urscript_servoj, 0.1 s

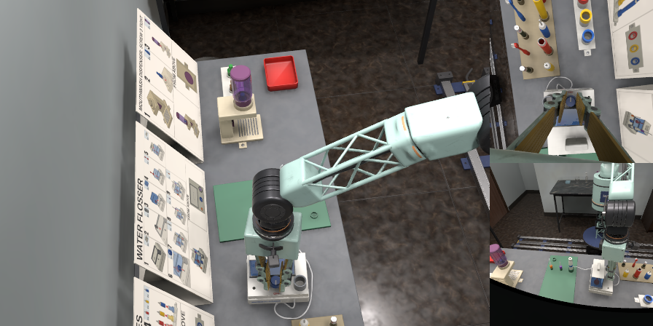R joints 3 68 55 6 57 -82, 1075 -28 101, 2 9 -100, 97 -25 0, 26. Torso joints 216. Camera 1123 667 1546, 0 -59 -81, -99 9 -6
servoj([0.0547, 1.1791, 0.9538, 0.1038, 0.9951, -1.4243])
rq_move(218)
set_torso([0.216])

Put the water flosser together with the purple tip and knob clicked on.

servoj([0.0536, 1.1859, 0.9397, 0.0990, 1.0104, -1.4193])
rq_move(255)
